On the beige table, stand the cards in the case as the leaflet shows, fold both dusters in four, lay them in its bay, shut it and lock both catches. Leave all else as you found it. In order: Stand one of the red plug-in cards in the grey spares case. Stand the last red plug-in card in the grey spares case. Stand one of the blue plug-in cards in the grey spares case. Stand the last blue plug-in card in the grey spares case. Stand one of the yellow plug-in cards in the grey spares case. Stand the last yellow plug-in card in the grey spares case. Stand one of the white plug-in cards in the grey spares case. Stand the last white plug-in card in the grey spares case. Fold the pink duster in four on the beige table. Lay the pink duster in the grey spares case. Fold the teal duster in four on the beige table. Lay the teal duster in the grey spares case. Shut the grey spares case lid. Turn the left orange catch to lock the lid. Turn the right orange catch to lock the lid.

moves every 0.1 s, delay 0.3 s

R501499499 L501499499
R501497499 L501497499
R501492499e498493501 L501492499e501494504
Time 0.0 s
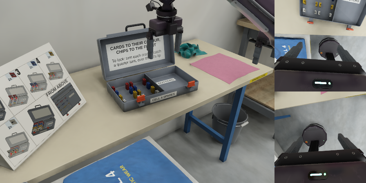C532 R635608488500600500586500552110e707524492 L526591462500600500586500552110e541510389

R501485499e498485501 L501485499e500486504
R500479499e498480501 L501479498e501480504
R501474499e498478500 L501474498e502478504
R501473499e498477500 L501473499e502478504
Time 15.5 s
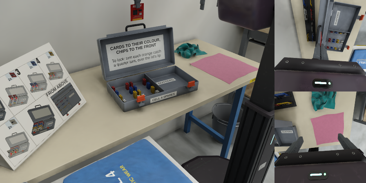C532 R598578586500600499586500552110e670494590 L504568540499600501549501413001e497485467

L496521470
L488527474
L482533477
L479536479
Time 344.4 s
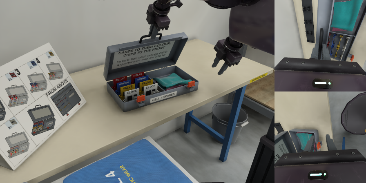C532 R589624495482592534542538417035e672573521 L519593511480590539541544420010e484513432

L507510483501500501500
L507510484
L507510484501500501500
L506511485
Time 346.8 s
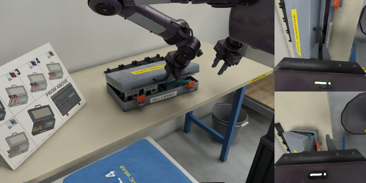C532 R589624495482592534542538417035e672573521 L534630481476584549538555425010e482531425

hold
hold
hold
L500501498
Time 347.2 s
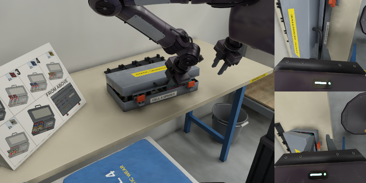C532 R589624495482593534542538417035e672573521 L534633480475583549538555426010e483531427

L500504498e500503500
L500507497e500503502
L500509497501500501500e502504506
L501510497
L500508497
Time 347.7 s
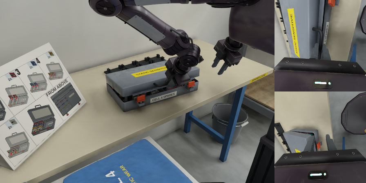C532 R589623495482592534542538417035e672573521 L534634480475583549538555426010e483532428

L500506497e502504503
L500505498e501506499
L500505498500500501500e500508495
L500505498e500508495
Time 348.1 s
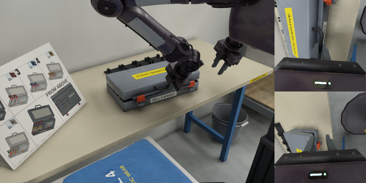C532 R589623495482592534542538417035e672573521 L535638479475583550538556427010e484533432

L500506498e501508497
L500507497500501501500e500508495
L500505498e500506496
L500503498e500504497
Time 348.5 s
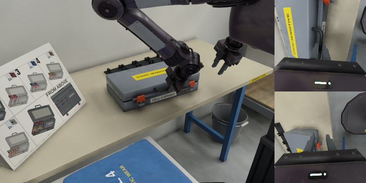C532 R589624495482592534542538418035e672573521 L535640479474582551538557427010e484536431

Le500504497
hold
hold
hold
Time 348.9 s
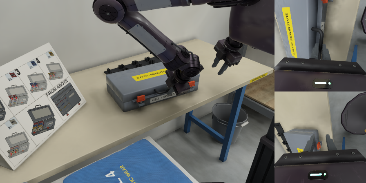C532 R589623495482592534542538417035e672573521 L535641479474582551537558427010e485538431

L500502498500500500516
L500501498e499504492
Le498504490
L500500497
L501498497
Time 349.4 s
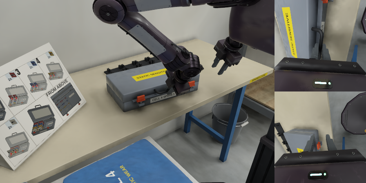C532 R589624495482593534542538417035e672573521 L535641479474581552537558428010e484538430

L503495497e499502492
L504492495e498502487
L504489492e497498488
L504488492e497498487
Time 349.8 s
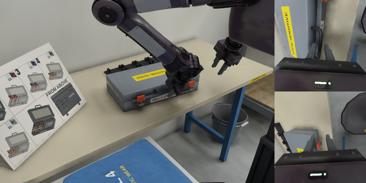C532 R589623495483592534542538417035e672573521 L535641478474582551537558427026e484539428

R500500499 L503488493499500500500e497502479
R496500499498500499500 L500489493497500498500e496503455
R492501499497500498496 L494490493495500497497e498504437
R490502498497500498500 L489492493494501497500
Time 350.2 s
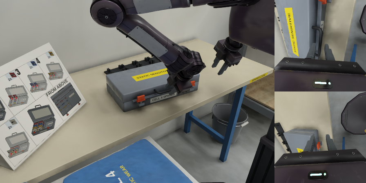C532 R589623495482592534542538417035e672573521 L536636475474582551537557427026e483539422

R489502499496500498500 L487494493493501496500
R489502500496500498500 L485495494492500496500
R487503500495500498497 L483495494491500496500
R484503501494500498494 L481495493489500496497
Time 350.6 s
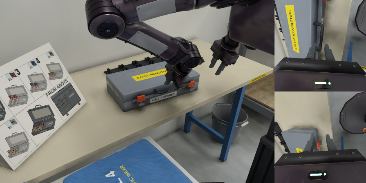C532 R585624495485594529543533416032e669579514 L533632473478587545539550422024e483539400

R483504500494500497500 L479496492488500496500
R483505499494500497500 L479497492489500495500
R484505499494500497500 L481499493490500495500
R486505499494500497496 L482501494491500496500
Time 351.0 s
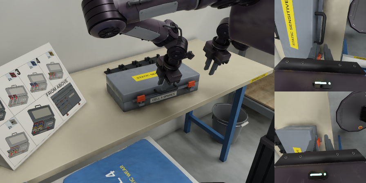C532 R578626495489597521544524413025e663587505 L525630470484594531542535416020e483536399

R487506500494500497500 L483502494491500496500
R487507501494500498500 L483503495491500496500
R487506501494500498500 L483503495491500496500
R487506501494500497497 L483503495491500496497
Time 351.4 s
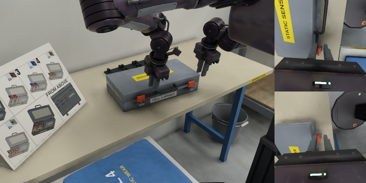C532 R571629495494599511545513412021e655592497 L515630467491598517544519412020e482534398

R489506500496500498500 L486503496493500497500
R493504499497500499500 L490502497495500498500
R497501500498500499500 L495500497497500499500
hold
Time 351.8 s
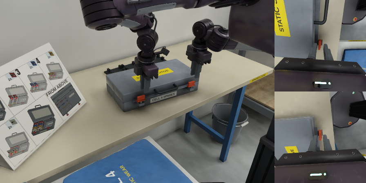C532 R565632496499600502545502411018e647594490 L507632465498600504545504411020e482533401

L501499499500500500500
hold
hold
R501500499
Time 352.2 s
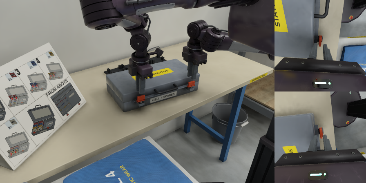C532 R563633496500600500545500411018e646594489 L505632464500600500545500411017e482533401

hold
L502499500
hold
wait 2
R502499500
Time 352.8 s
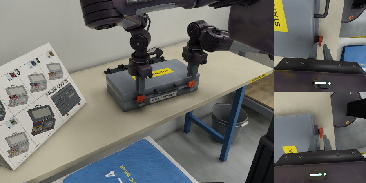C532 R563633495500600500545500411018e646594489 L505632464500600500545500411017e482533401

L501500500
hold
R501499500
L502499500
hold
R502500500 L502500500
R502502500 L502502500
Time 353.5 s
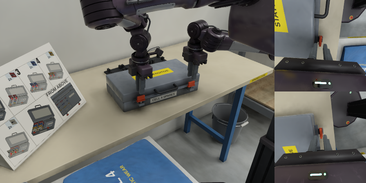C532 R563633496500600500545500411018e646594489 L505633465500600500545500411017e482533401

R502504499 L502503500
R502505498 L502505500
R503507498 L502507500
R503508499 L502507500
R502507499 L502507500
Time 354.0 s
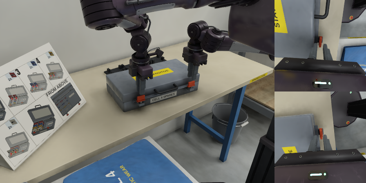C532 R563634496500600500545500411018e646594488 L505634465500600500545500411017e482534402

R502507499 L502507500
R502507500 L502507500
R501508500 L501507500
R501507499 L501507500
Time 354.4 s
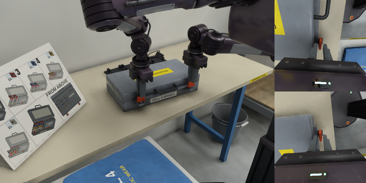C532 R564638495500600500545500411018e647595486 L506638465500600500545500411017e482536403

R501505499 L501505500
R501503500 L502503500
R502501500
L501499499
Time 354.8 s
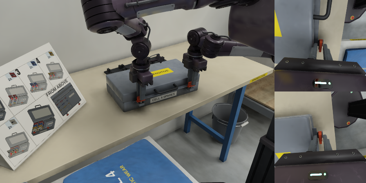C532 R564641495500600500545500411018e647596483 L506641465500600500545500411017e482537404

hold
hold
R501499499500500500494 L501499500500499500494
hold
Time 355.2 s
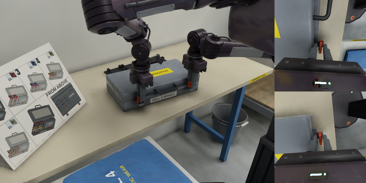C532 R564642495500600500545500411018e647596483 L506642465500600500545500411017e482537404

R501500500
hold
R502499499500500501496 L502500499500500500497
hold
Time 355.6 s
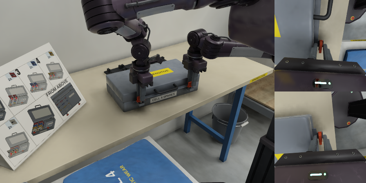C532 R564642495500600500545500411012e647596483 L506642465500600500546500411016e482537404

R501499500500500500497 L501499500500500501497
hold
hold
L501499500500500500504
